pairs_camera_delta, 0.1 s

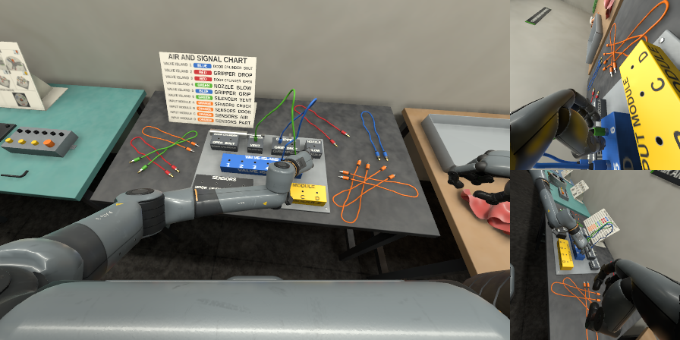R 474 45 451, 1 53 85, -64 -65 41, 10, tips 17 28 108, 26 65 109, 6 43 75, -13 40 66. L 155 -21 760, -9 -7 99, -92 39 -5, 27, tips 16 -25 124, 26 -70 124, 6 -68 124, -16 -87 121. Base. Head 0 57. Camera 715, 0 -54 -84

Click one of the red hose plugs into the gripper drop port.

R: position x=+0 y=+0 z=+0 rotation rx=+0.2 ry=-0.1 rz=-0.1 grip=+1 thumb thumb_x=+1 thumb_y=+1 thumb_z=+0 index index_x=+0 index_y=+0 index_z=+0 middle middle_x=+0 middle_y=+0 middle_z=+0 ring ring_x=+0 ring_y=+1 ring_z=+0 | L: position x=+4 y=+7 z=-25 grip=-2 thumb thumb_x=+0 thumb_y=+0 thumb_z=+0 index index_x=+0 index_y=+3 index_z=+0 middle middle_x=+0 middle_y=+0 middle_z=+0 ring ring_x=+0 ring_y=+4 ring_z=+0 | base forward=+0 left=+0 turn_left=+0.0
